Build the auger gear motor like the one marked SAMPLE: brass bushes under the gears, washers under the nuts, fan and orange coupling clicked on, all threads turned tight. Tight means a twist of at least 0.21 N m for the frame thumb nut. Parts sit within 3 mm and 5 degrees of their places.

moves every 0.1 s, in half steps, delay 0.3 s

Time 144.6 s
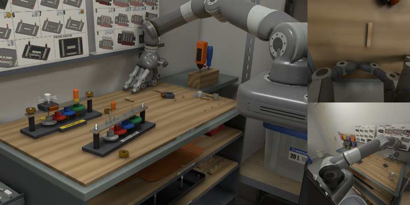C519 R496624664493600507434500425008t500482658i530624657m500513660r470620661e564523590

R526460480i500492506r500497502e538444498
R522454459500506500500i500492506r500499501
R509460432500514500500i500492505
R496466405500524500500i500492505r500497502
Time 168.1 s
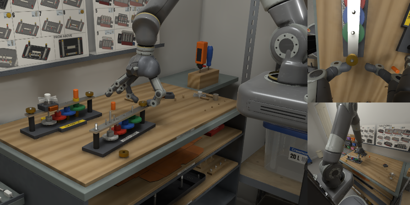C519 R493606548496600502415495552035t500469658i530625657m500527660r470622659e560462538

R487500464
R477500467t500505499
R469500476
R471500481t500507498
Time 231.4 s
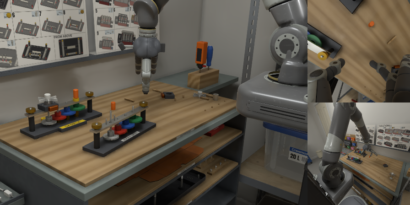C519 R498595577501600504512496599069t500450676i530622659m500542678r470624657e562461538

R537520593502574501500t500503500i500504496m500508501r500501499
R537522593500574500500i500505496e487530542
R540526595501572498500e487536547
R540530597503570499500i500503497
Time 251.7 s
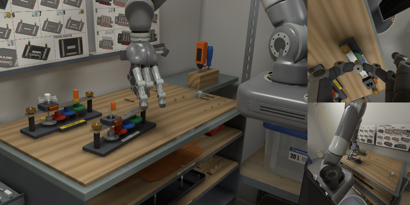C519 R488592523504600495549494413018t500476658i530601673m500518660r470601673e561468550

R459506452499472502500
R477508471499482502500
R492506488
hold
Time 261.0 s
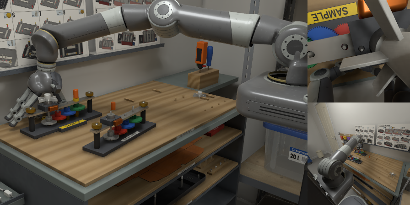C519 R407620547488599502421492440013t500479658i530613667m500515660r470609669e511528535

R519420495501488498500i500494503r500502499
R531420493499480497500i500495503
R545414491498472499500i500495502r500503498
R560410491500464500500i500495502e560410534
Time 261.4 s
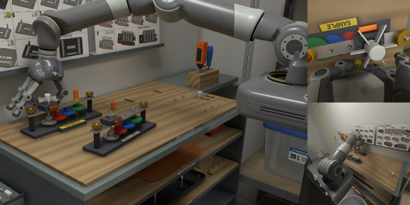C519 R410606544487599502423492437012t500479658i530605672m500515660r470605672e515514537

R575410486501456498500e568410535
R585416484499452497500i500496502r500499500
R590422481499450497500
R597430480499446497500r500498501
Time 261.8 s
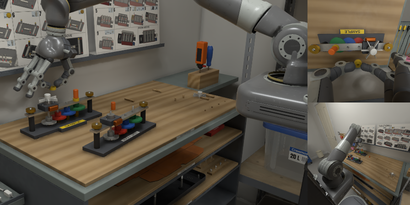C519 R421587542487599500440492420012t500479658i530598675m500515660r470608671e528494544

R604440479499442497500r500495503
R609452478499440497500
R613466478499438497500
R616484477497434497500
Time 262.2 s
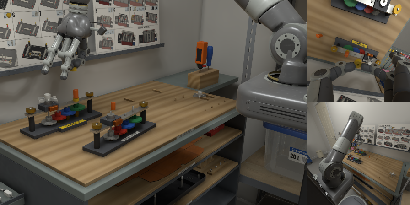C519 R439572538488599496471493405012t500479658i530595676m500515660r470606671e542479547

R614510476497434497500e576470515
R605538477499438497500e561484519
R588568481499446497500e537500526
R566592487499458497500e508518534
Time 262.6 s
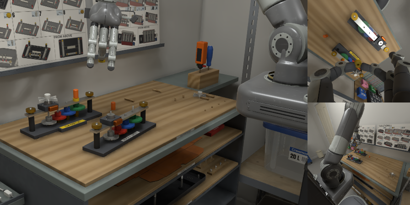C519 R464564533491599491518493402012t500479658i530595676m500515660r470602674e563466549

R544600493499470497500
R524594495499482497500
R512574496498492499500
R505550498500498500500
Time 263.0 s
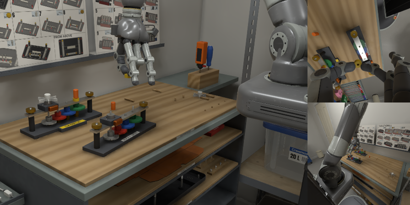C519 R485581528497599489558493419012t500479658i530595676m500515660r470602674e571467556

R502526501
R500508500
hold
hold
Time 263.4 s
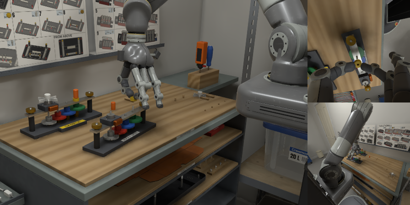C519 R487595528498599488563492423012t500479658i530595676m500515660r470602674e567471559

R500504500502500501500
R498510499504500502500
R498514499
R500512500
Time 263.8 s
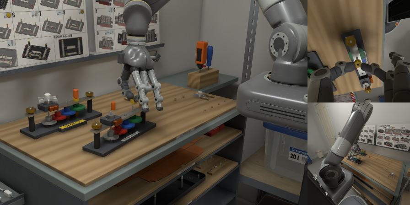C519 R487597528498599489563492423012t500479658i530595676m500515660r470602674e566472559

R500512500
R500510500
R500506500
hold
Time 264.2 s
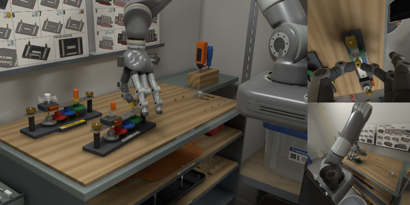C519 R487599528498599490563494422012t500479658i530595676m500515660r470602674e565472559

hold
R500510500
R500518500
R500518500
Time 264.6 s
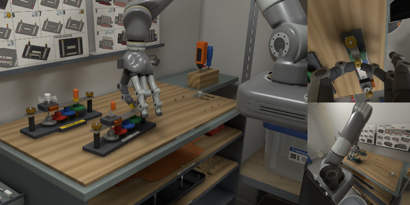C519 R487600528498599490563494422012t500479658i530595676m500515660r470602674e564473559

R500512500
R500506500
hold
hold
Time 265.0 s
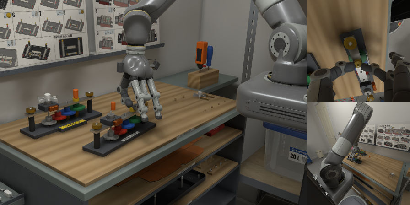C519 R486604528498599490563494422012t500479658i530595676m500515660r470602674e562474560

Rt500505498m500491496r500499500
Rt500502499m500497498
Rt500499500m500501500r500501500
Rt500498500m500502500
Rt500496500m500504500
Rt500492500i500511494m500510500r500508495
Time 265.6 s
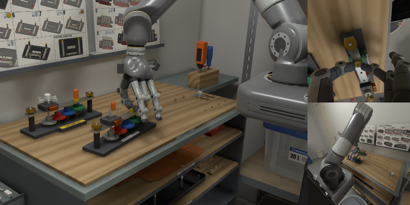C519 R486604528498599490563494422013t500479658i530595676m500515660r470600674e562475560

Rt500494500i500517491r500513491
Ri500520488
Rt500499500i500516489r500509493
Ri500512491r500510492
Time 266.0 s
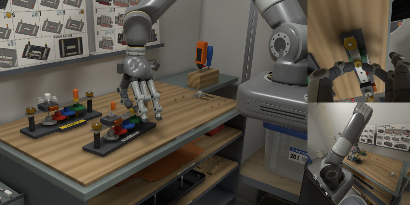C519 R486604528498599490563494422024t500474658i530600674m500521660r470606671e562474560

R502498501i500509493r500509492
R502488501r500507494
R505478504i500502498
R520476530500508500500i500502498
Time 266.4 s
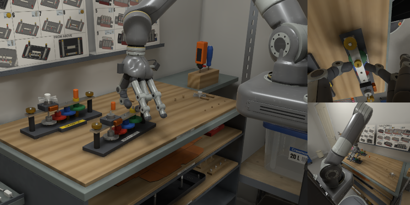C519 R486604528498599490563494422030t500472658i530619662m500525660r470618663e562474560

R537482561501518498500
R553490585501524498500i500503497
R562496595501526498500
R565502599501526498500
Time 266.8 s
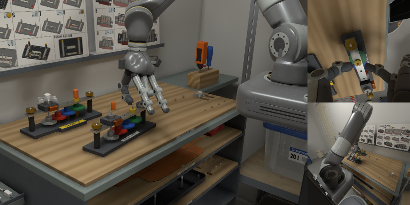C519 R490600532497599490559494420030t500472658i530622659m500525660r470625657e569471560

R566506601502524496500
R565508603502524496500e554500516
R564508601502524496500
R564510601502522496500
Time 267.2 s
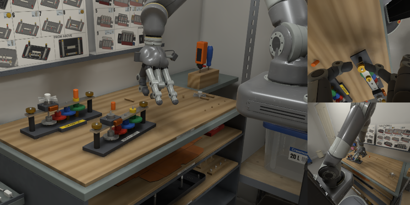C519 R501599551497600491544494411030t500472658i530622659m500525660r470625657e580468561

R564510601501522498500
R565512599501522498500
R564512601502522496500
R564514601502522496500
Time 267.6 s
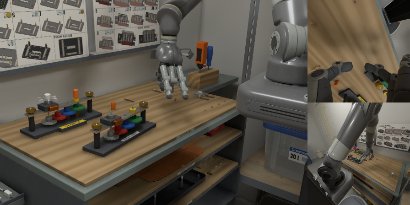C519 R516601573497600492528493404030t500472658i530622659m500525660r470625657e592468565

R564514601502522496500
R565516599502522496500
R564518601502522496500e531528528
R562518600503520499500
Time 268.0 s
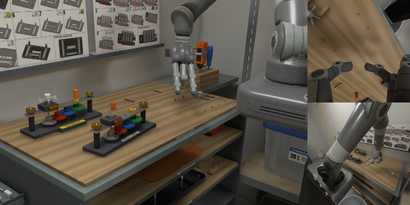C519 R530604596498600492511493401030t500472658i530622659m500525660r470625657e600471569

R563520598501518498500
R557520587501516498500
R546518571503514499500
R532514548503508499500
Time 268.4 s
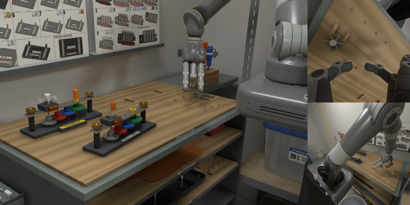C519 R545608618498600493494493400030t500472658i530622659m500525660r470625657e607478575

R518510529
R507506514
hold
hold
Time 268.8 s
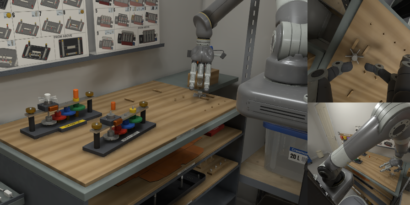C519 R556612635498600493484493402030t500472658i530622659m500525660r470625657e611485581

hold
hold
hold
R498512499t500501500m500499500
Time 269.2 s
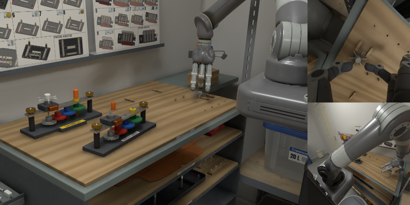C519 R556613636498600494484493401030t500472658i530622659m500525660r470625657e611485581

R498524499
R498534499
R501536498501502498500
R501530498
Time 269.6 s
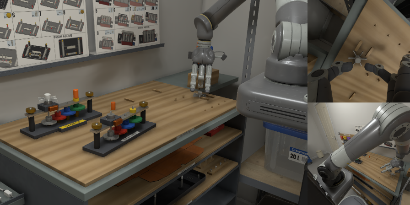C519 R556615636499600494484493401029t500472658i530622659m500525660r470625657e610486582

R499522497500500500500
R500512500
hold
hold
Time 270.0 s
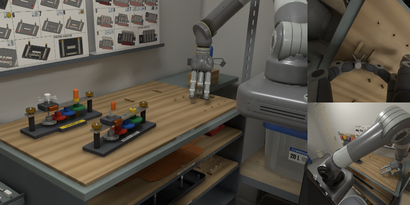C519 R556622635499600494483494402029t500473658i530622659m500525660r470625657e609489584

Rt500503501i500503497m500495500
hold
Rt500503501m500495500
Rt500503501i500503497m500495500
Rt500503501m500495500
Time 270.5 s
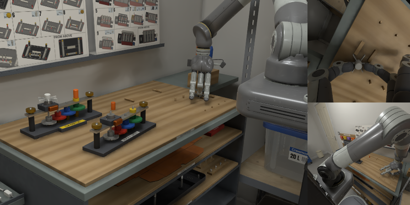C519 R556622636499600494484494402023t500475657i530622660m500521660r470625657e609490585

Rt500503500m500500499
Rt500504500
Rt500499500m500497499
Rt500500499i500501499m500493497r500495504
Rt500500499i500497503m500492497r500493506
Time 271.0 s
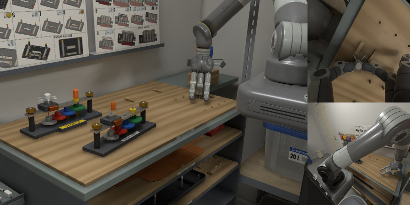C519 R556622636499600494484494401017t500478657i530621660m500519660r470625657e609490585

Ri500494504m500494498r500493506
R500494500t500502500i500494504r500492506
R500486500i500494504r500492506
R499480497i500492505r500492506
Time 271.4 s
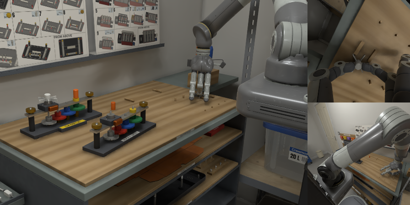C519 R556622636499600494484494402016t500477657i530617664m500517660r470619662e609490585

R495478491t500503499i500492505r500492505
R483478473498498499500i500492505r500493504
R470476453498496499500i500493504
R454470429500492500500i500494503r500495503e487464473
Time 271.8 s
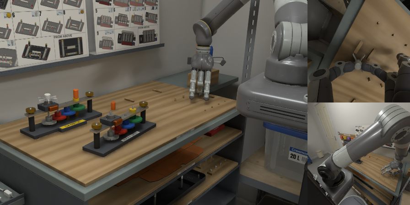C519 R556619635499600494484494402016t500477658i530609669m500516660r470611668e609488584

R444466411500490500500r500495503e483460467
R437468402500488500500e473458465
R434470399500486500500e469460465
R433472396498486499500
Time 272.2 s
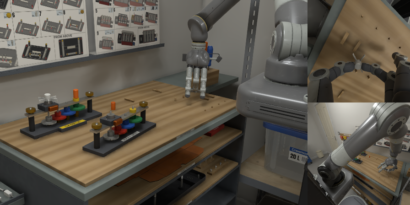C519 R548613623499600494488494401016t500477658i530601673m500516660r470603672e607482579

R435472397498486499500
R435474397497486501500
R435476397497486501500
R435476397500484500500
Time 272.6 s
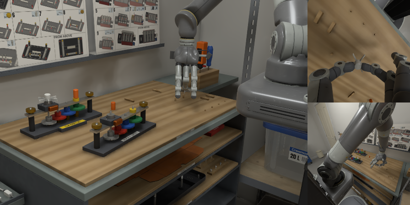C519 R531606597501600494500494400016t500477658i530600674m500516660r470601674e598471569

R432476398500484500500
R433478396497484501500
R435480397497484501500e459496483
R435480397498484499500e455498483
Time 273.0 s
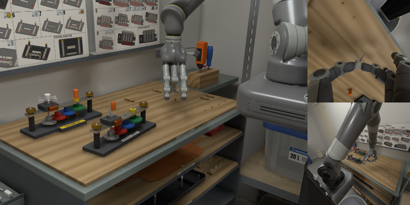C519 R519601577501600494510494401016t500477658i530600674m500516660r470601674e591467563

R433480396500484500500e449500481
R431482395499484502500
R433484396499484502500
R435484397498484499500
